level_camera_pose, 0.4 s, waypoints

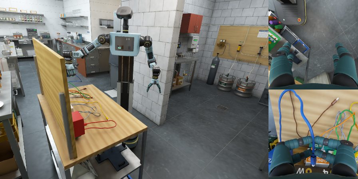R -585 468 1333, 1 100 1, 73 0 -69, 1, tips 19 -8 109, 19 9 109, -19 9 108, -19 -9 108. L 234 587 1386, 0 100 0, 100 0 -7, 112, tips 19 66 131, 19 -66 131, -19 -66 131, -19 66 131. Base. Camera 1540, 2 39 92, 100 -5 0
R354617583501600501573500431001t500500500i500500500m500500500r500500500 L559647597500600500600500493112t500500500i500500500m500500500r500500500 B500500500

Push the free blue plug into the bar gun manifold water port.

R344620575500600500562500421000t500515485i500478478m500479479r500520479 L559647596
